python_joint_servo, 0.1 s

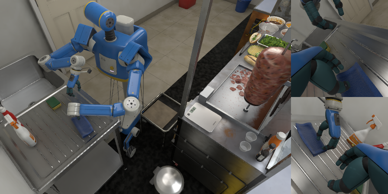R joints 59 43 -48 144 46 -115 87, 411 -65 1020, 2 -1 -100, 100 3 2, 42, tips 15 18 124, 21 75 125, 4 75 126. L joints 62 43 -54 91 102 -74 -52, 528 28 946, 0 0 -100, 26 97 0, 33, tips 15 -23 124, 21 -71 126, 4 -71 125. Torso joints 604. Base. Camera 902 817 2026, -54 -34 -77, -53 85 -1
right.servo_j([1.032, 0.758, -0.844, 2.516, 0.808, -2.015, 1.520])
right.gripper.move(0.042)
right.move_thumb(0.015, 0.018, 0.124)
right.move_index(0.021, 0.075, 0.125)
right.move_middle(0.004, 0.075, 0.126)
left.servo_j([1.079, 0.745, -0.937, 1.593, 1.784, -1.289, -0.908])
left.gripper.move(0.033)
left.move_thumb(0.015, -0.023, 0.124)
left.move_index(0.021, -0.071, 0.126)
left.move_middle(0.004, -0.071, 0.125)
torso.move(0.604)
base.move(0.000, 0.000, 0.000)

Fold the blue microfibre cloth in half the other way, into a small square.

right.move_thumb(0.016, 0.018, 0.124)
left.servo_j([1.047, 0.724, -0.954, 1.581, 1.754, -1.259, -0.928])
left.gripper.move(0.034)
